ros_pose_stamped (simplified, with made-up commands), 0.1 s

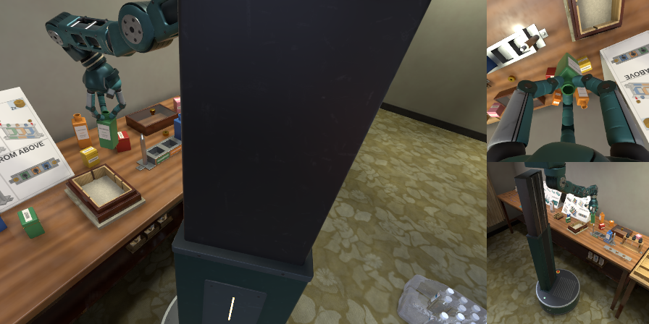R 249 500 210, 4 13 -99, -26 96 11, 17, tips 0 -16 152, 15 9 152, -15 9 152. Base. Camera -410 5 634, 79 6 -61, 16 -98 12
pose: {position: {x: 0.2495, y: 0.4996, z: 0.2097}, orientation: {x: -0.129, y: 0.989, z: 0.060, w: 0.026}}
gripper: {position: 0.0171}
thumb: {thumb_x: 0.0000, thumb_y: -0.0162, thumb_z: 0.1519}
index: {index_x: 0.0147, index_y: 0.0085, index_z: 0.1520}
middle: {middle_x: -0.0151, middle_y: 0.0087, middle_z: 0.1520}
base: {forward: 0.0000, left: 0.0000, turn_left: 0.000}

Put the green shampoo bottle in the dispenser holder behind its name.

pose: {position: {x: 0.2930, y: 0.4714, z: 0.2142}, orientation: {x: -0.257, y: 0.966, z: 0.023, w: 0.034}}
gripper: {position: 0.0022}
thumb: {thumb_x: 0.0000, thumb_y: -0.0094, thumb_z: 0.1491}
index: {index_x: 0.0040, index_y: 0.0025, index_z: 0.1466}
middle: {middle_x: -0.0050, middle_y: 0.0032, middle_z: 0.1468}
base: {forward: -0.0001, left: 0.0000, turn_left: 0.000}
